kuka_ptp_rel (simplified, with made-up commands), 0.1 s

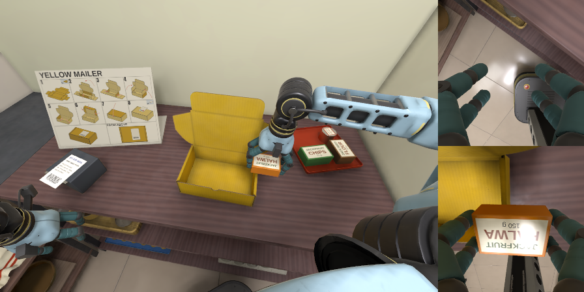R joints 106 86 -106 132 -89 85 -7, 364 -297 143, 5 6 -100, -60 -80 -8, 76, tips 18 -45 131, 19 48 131, -19 47 132, -19 -45 131. L joints 74 73 -83 130 -109 80 -32, 410 248 100, 21 0 -98, -1 -100 0, 53, tips 19 35 131, 19 -34 131, -19 -34 131, -19 34 131. Torso joints 675. Base. Camera 124 -34 574, 61 -28 -74, -42 -91 0

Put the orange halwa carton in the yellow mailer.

R: PTP_REL {A1 0.12, A2 -5.71, A3 -0.70, A4 -2.22, A5 0.56, A6 -1.76, A7 3.15}
R: GRIP(61.4)
L: GRIP(53.1)
